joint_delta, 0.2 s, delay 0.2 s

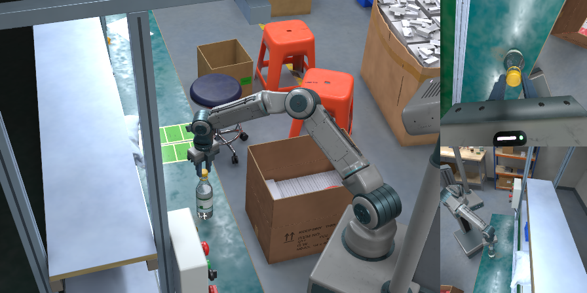R joints 27 58 43 75 -40 62 -139, 685 -38 982, 1 1 -100, -35 -94 -1, 30. Torso joints 609. Camera -117 1248 2412, 37 -66 -65, -87 -49 0

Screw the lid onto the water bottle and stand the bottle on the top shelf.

R498506496501496492502470
